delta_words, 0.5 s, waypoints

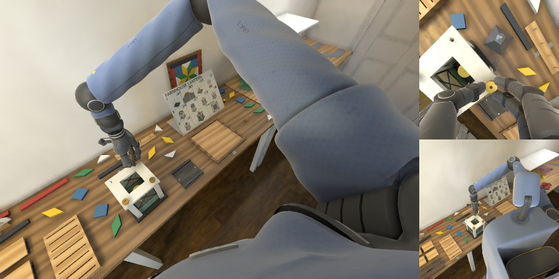R -347 678 438, 1 100 0, -7 0 100, 12, tips 0 -17 176, 15 18 178, -15 17 178. Base. Camera 901, 0 77 64, 100 0 0

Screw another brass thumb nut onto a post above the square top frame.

R left 1 down 2 near 1 tipaway 0 close 12t500512495i500490496m500492497
